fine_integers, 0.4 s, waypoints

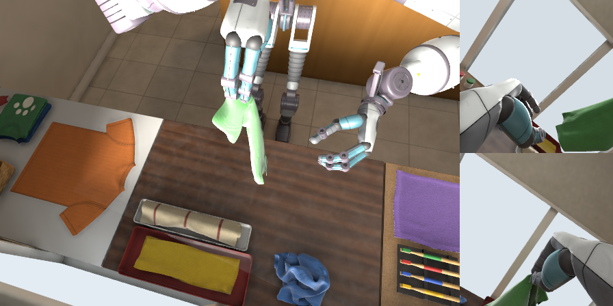R 794 33 1412, 46 0 -89, 89 0 46, 0, tips 20 48 153, 26 63 154, 6 62 153. L 726 214 1148, 46 -85 -27, -88 -47 0, 36, tips 22 -30 153, 30 -86 155, 6 -86 155. Base. Camera 1101 118 1812, -42 -17 -89, -26 96 -7
79355,3261,141223,19541,19559,4782,0,2000,4785,15297,2565,6335,15412,621,6181,15289,72617,21354,114796,18024,-10805,13772,3580,2164,-2958,15350,2981,-8585,15512,576,-8571,15465,0,0,0

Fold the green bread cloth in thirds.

79353,3261,141229,19463,19653,4804,0,2445,7666,14114,2903,4394,14552,672,5635,15032,72599,21376,114773,18024,-10807,13772,3369,2164,-3158,15350,2981,-8385,15512,576,-8471,15465,-4,0,-1
